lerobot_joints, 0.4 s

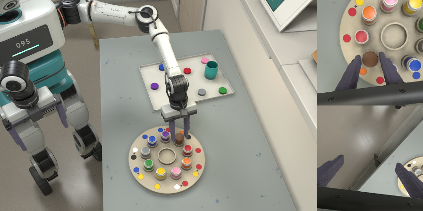R joints 116 25 -95 87 -67 97 -118, 466 -100 313, 0 0 -100, 0 100 0, 128. L joints 92 43 -111 65 -80 61 1, 617 346 67, 20 -6 -98, -32 -95 0, 45. Torso joints 378. Camera 1108 -157 1123, -49 39 -78, 62 79 1
{"right_j1.pos": 115.7, "right_j2.pos": 25.0, "right_j3.pos": -95.0, "right_j4.pos": 86.7, "right_j5.pos": -67.1, "right_j6.pos": 97.2, "right_j7.pos": -117.7, "right_grip.pos": 100, "left_j1.pos": 92.4, "left_j2.pos": 43.3, "left_j3.pos": -111.3, "left_j4.pos": 64.8, "left_j5.pos": -80.2, "left_j6.pos": 61.1, "left_j7.pos": 1.1, "left_grip.pos": 35, "t1.pos": 377.8}

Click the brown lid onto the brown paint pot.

{"right_j1.pos": 115.7, "right_j2.pos": 24.9, "right_j3.pos": -94.9, "right_j4.pos": 86.7, "right_j5.pos": -67.1, "right_j6.pos": 97.2, "right_j7.pos": -117.7, "right_grip.pos": 100, "left_j1.pos": 93.3, "left_j2.pos": 42.2, "left_j3.pos": -110.7, "left_j4.pos": 63.2, "left_j5.pos": -79.5, "left_j6.pos": 62.8, "left_j7.pos": 0.6, "left_grip.pos": 35, "t1.pos": 377.8}
